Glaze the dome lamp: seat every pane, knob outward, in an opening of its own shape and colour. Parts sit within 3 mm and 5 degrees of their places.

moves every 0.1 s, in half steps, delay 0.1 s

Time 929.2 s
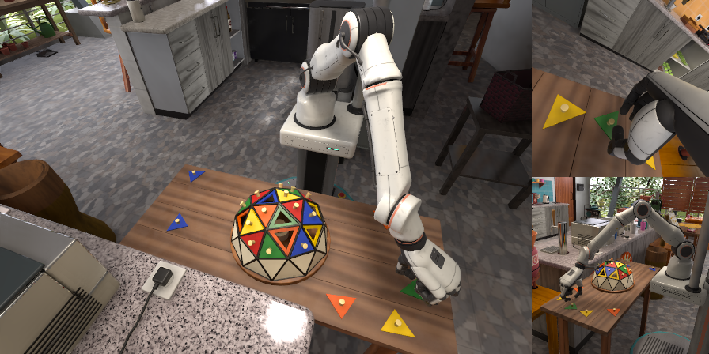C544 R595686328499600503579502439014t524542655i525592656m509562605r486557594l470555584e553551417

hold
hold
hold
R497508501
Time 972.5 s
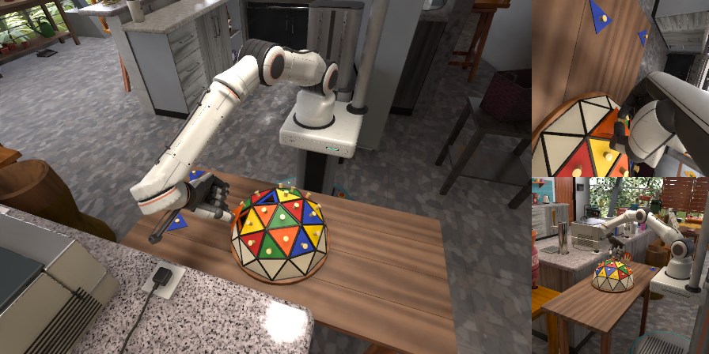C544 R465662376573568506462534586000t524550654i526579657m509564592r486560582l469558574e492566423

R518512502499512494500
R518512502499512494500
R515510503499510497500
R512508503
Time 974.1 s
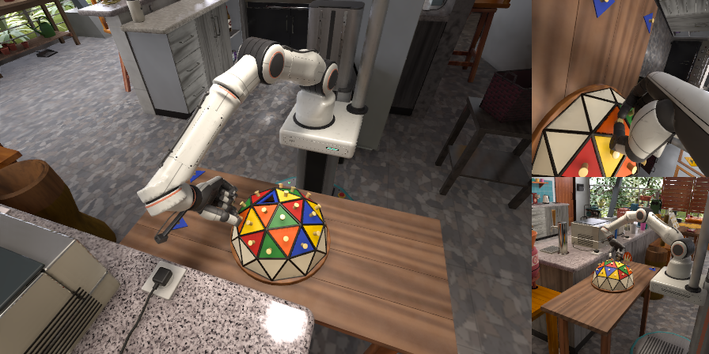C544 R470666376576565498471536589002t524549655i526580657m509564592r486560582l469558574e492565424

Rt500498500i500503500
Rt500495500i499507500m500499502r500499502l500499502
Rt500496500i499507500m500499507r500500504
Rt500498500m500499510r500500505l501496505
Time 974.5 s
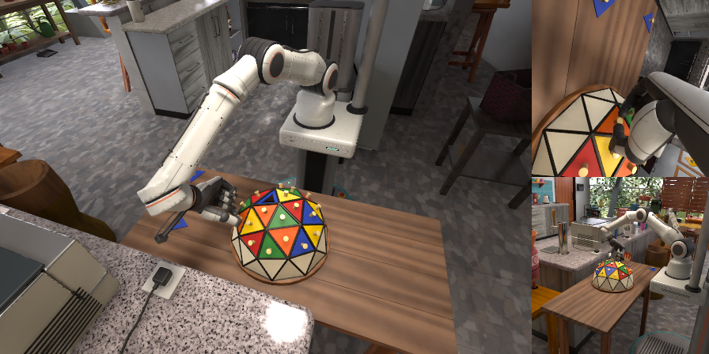C544 R470666376576565498471536589008t524545655i525586657m509563593r486560583l469558575e492565424

Rm500500508r500500505l502497505
Rm500500506r499500505
Rl500500503
R499496502t500499500i499502500m499500503r500500503l500500502
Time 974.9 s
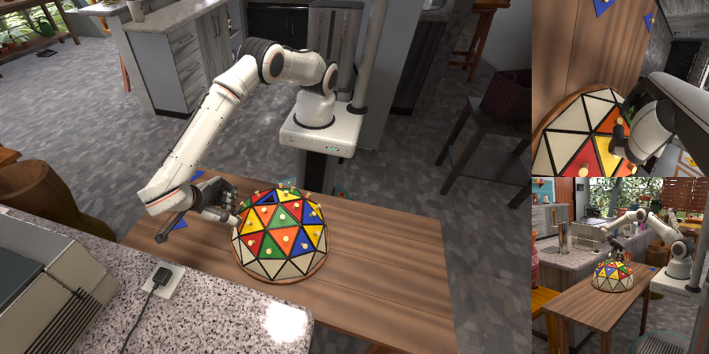C544 R470666376576565498471536589011t524544655i525589657m509562603r486560589l470555581e492565424

R492490502t500498500r500499502l500500502
R482484502m500500501l501501502
R463474505501500503500r500499501
R444470509500500507500r500499501l500501502
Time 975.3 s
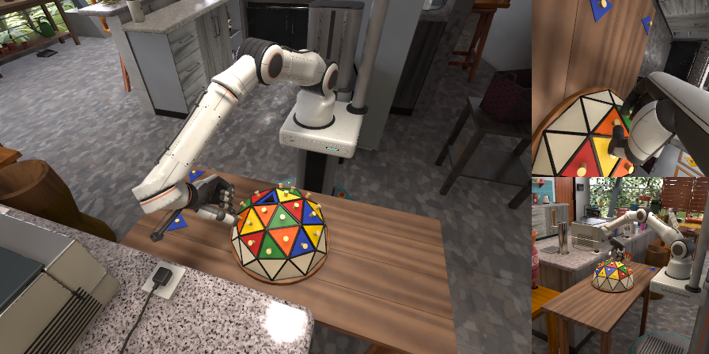C544 R467664376576565499471536589013t524542655i524591657m509562605r486559592l470555583e491566424

R428476515500500519500i500500499r500499501
R420488519500500529500r500499501
R420500524499500535500r500499501
R423512526499498538500
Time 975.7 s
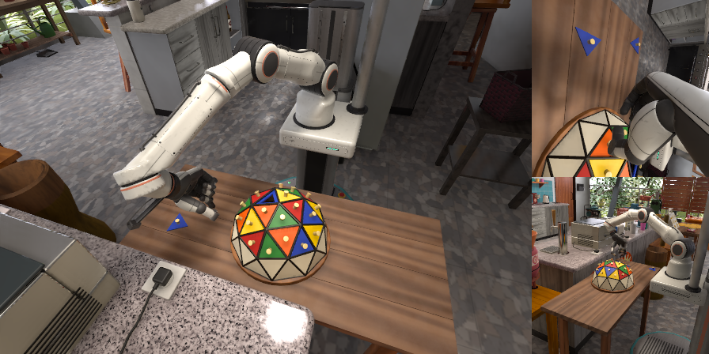C544 R450660379565576499466531589014t524542655i524591656m509562605r486558593l469556585e489565426

R428520527499498538500
R429526528501500539500
R431532529500500540500
R434538528500500540500
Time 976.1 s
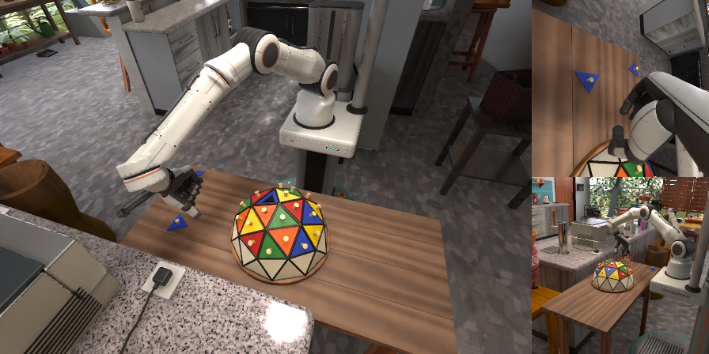C544 R433666385542591499458520588014t524542655i524591656m509562605r486557593l469556585e489561429

R438542526500500540500
R439548527500500540500
R447556525499500538500
R456564524500500536500
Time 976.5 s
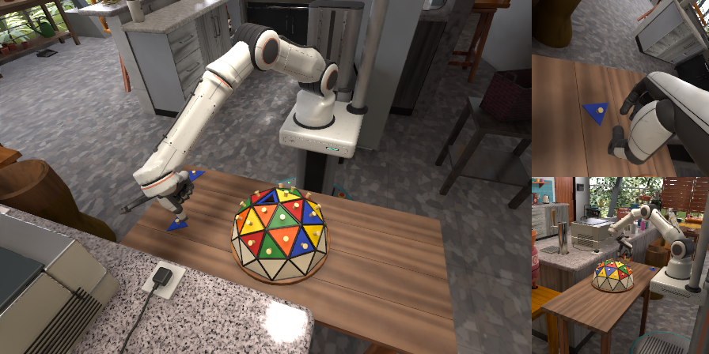C544 R417677391515599500454507588014t524542655i524591656m509562605r486557593l469556585e489559430

R470566516500500526500
R485556509499500516500
R494534506
R499510502
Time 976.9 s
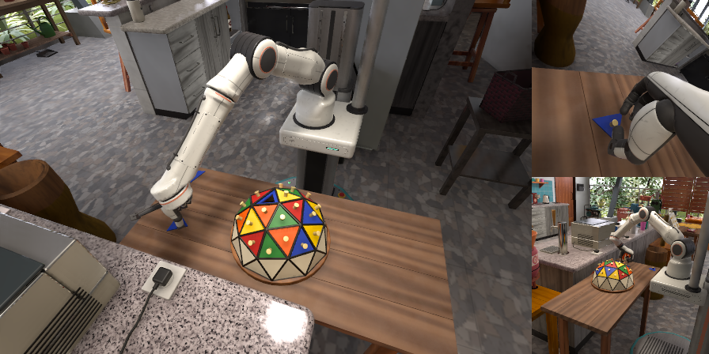C544 R410690394500600500453500588014t524542655i524591656m509562605r486557593l469556585e488563428

hold
hold
R502510501
R502518501t500503500i500498500
R502518501t501505500i501495500
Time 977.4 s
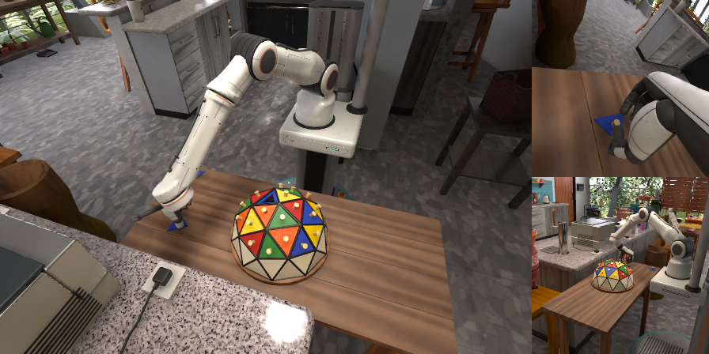C544 R410691394499600500453500588014t524542655i524591656m509562605r486557593l469556585e487565428

R500512500
R502506501t500503500i500495500
Rt500502500i500495500
Rt500502500
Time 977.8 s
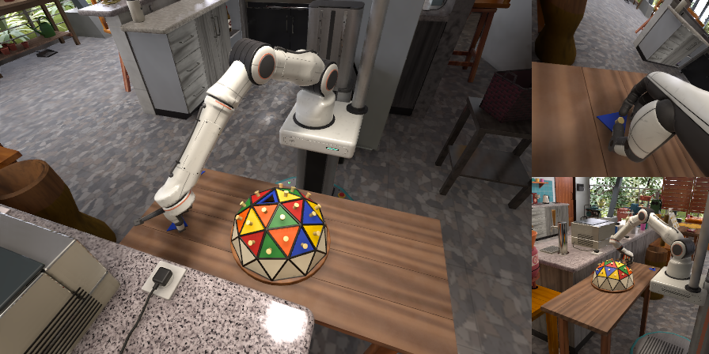C544 R410695394499600500453500588006t525547655i525586656m509562605r486557593l469556585e487567427

Rt500503500i501495500
Rt500504500i501495500
Rt500504500i501495500
Rt500501499i500499499l501500499
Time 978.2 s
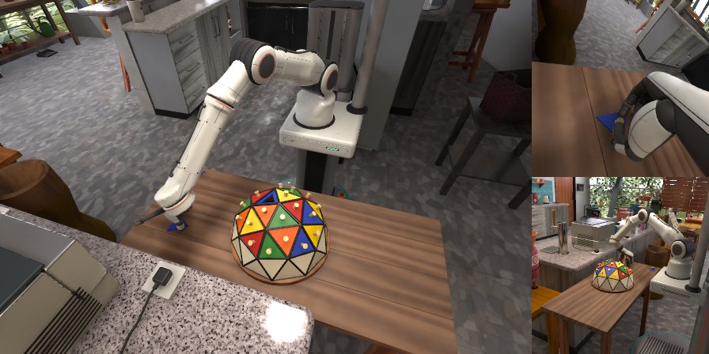C544 R410695394499600500453500588001t524549655i526581657m509562605r486557593l469556585e487567427

Rt500502497i500497497m500500496r500501496l501500496
R502498501r500500496
R502490501t501504498i501496498m500500495r500500496l501501496
R502476501m500500495r500500496l501501496
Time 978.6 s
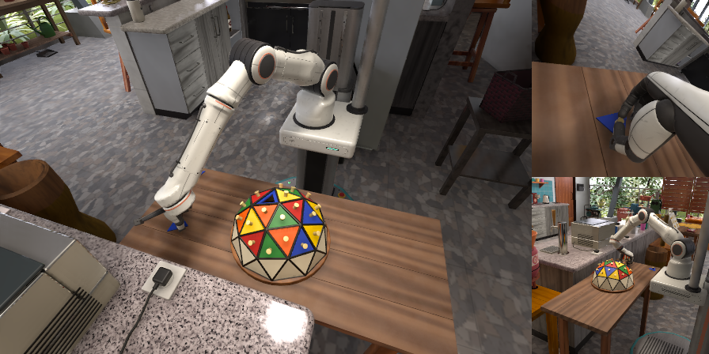C544 R410695394499600500453500588001t524549654i526580656m509562602r486558590l470556582e487567427

R507458500r500501496
R516444501m500500496r500501496l500501497
R535432501498504499500i500496499m500500496r500501496l500501497
R555424500496508495500
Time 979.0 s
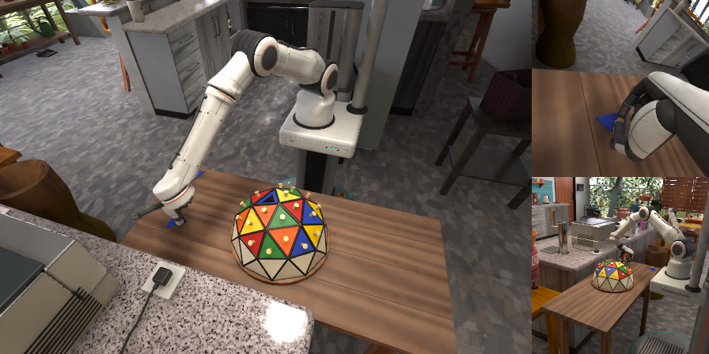C544 R412687394499600499453500588000t525550654i526580656m509562597r486558586l470557578e489561429

R568426499496512492500m500501496r500501497l500501498
R577432500494516491500
R582438499492518490500t500504499r499502498
R587440499493516488500
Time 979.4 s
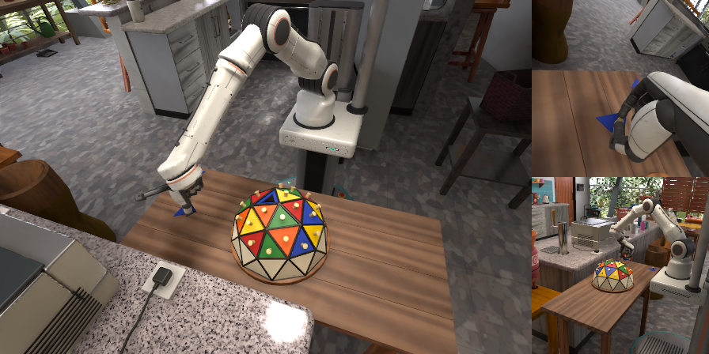C544 R425671393502600495461505592001t525550654i526580657m509563592r486559582l469558575e497548434

R588446500494516487500
R588448500494516487500
R589450499494516487500
R592452498494516487500
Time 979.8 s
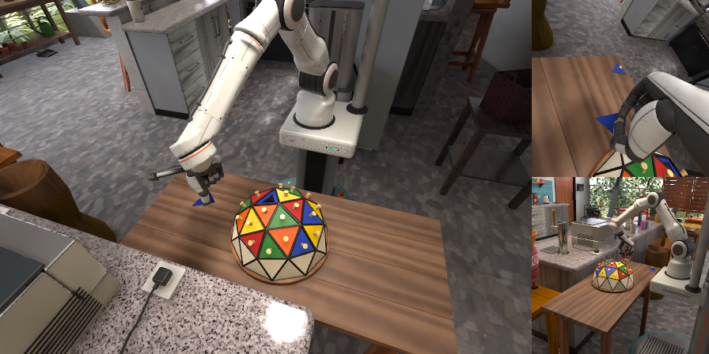C544 R444659392508599489473513595001t524550654i526580657m509563591r485560581l469559574e506537440

R595454498494516487500
R595458498494516487500
R595462498495516485500
R594468495495516485500
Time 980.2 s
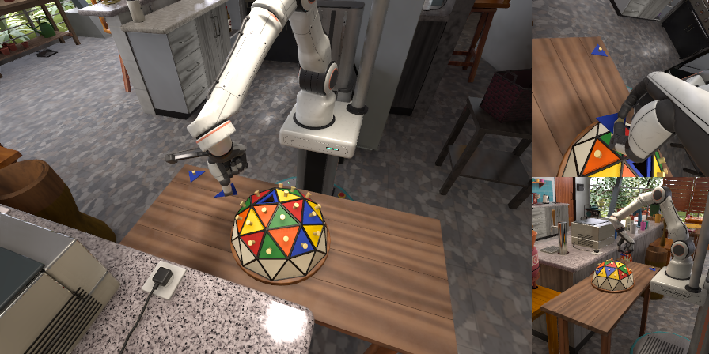C544 R465649391514597482486519597001t524550654i526580657m509563591r485560581l469559574e515529447

R595478493495514485500
R592490491496512488500
R574508489498508492500
R552524491
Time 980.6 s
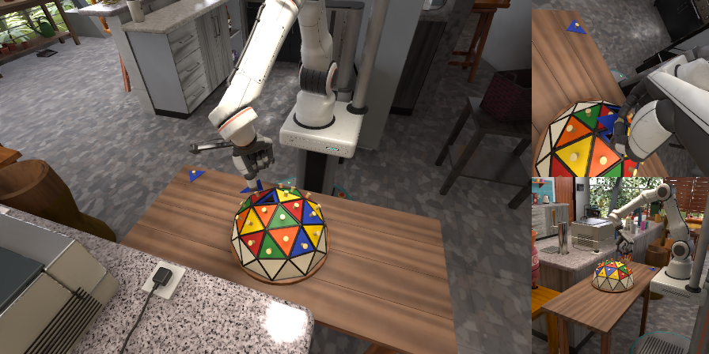C544 R485644389519595477498523597001t524550654i526580657m509563591r485560581l469559574e522525451

R526520493
R507508500499500497500
hold
R499498502
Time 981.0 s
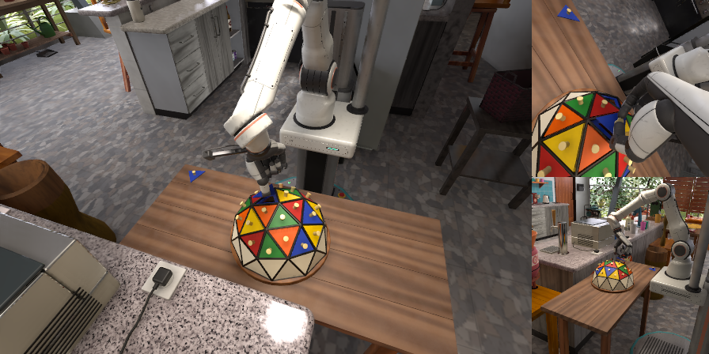C544 R492648387521595477500523597001t524550654i526580657m509563591r485560581l469559574e523526450

R500500500
R501510498504502498500
R505518496507502497500
R504520493507502497500
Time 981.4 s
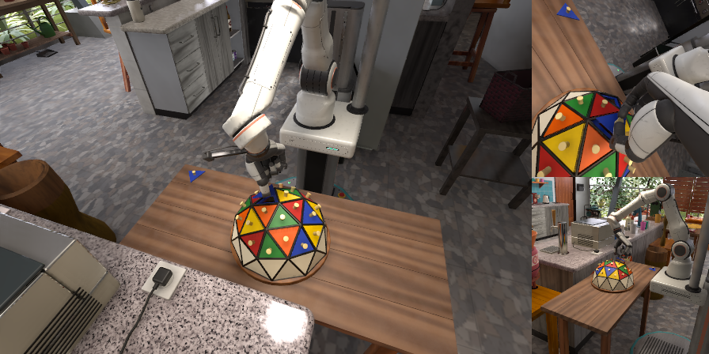C544 R493649387522595478501522597001t524550654i526580657m509563591r485560581l469559574e523526448

R505516496506500499500
R503512499
R503508499
R503508499
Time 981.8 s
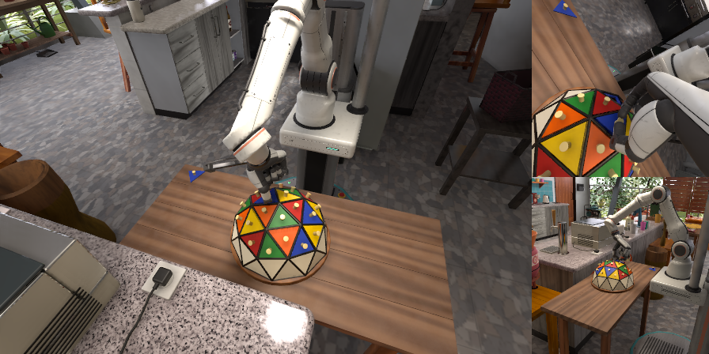C544 R493653386523596482502518598001t524550654i526580657m509563591r485560581l469559574e521529444

R503506499
hold
hold
Rt501502499i501497498
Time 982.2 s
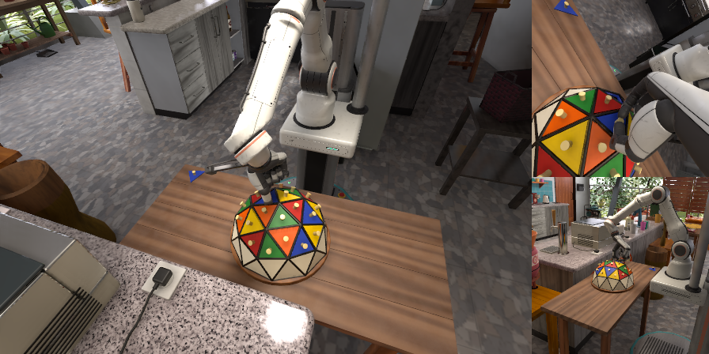C544 R494654385523596482502518598001t525550654i526580657m509563591r485560581l469559574e521529443

Rt500501500i500499500
Rt500499500i500501500
Rt500499500i500501500
Rt500498500i500502500
Rt500497500i500503500
Rt500494501i499508500m500499502r500499502l500499502
Rt500495500m500499507
Rt500499500i499504500m500500509r500498509l501497505
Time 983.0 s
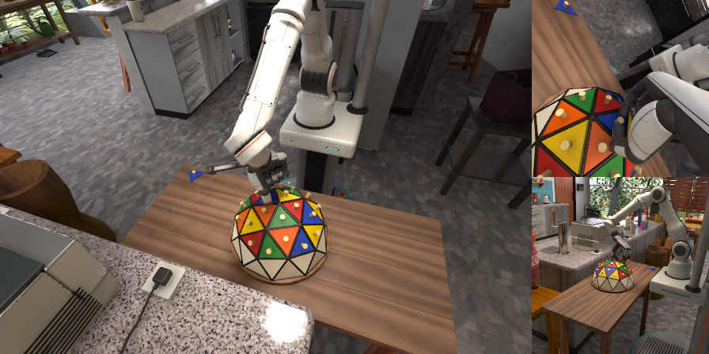C544 R494654385523596482502518598009t524544655i525587657m509563593r486559582l469558575e521530443

Rm499500509l501498505
R498496503t500499500i500501500m499500507r500499506l501500503
R496486507t500498500i500502500m500500503r500500503l501500502
R492474512m500500502r500500503l501500502
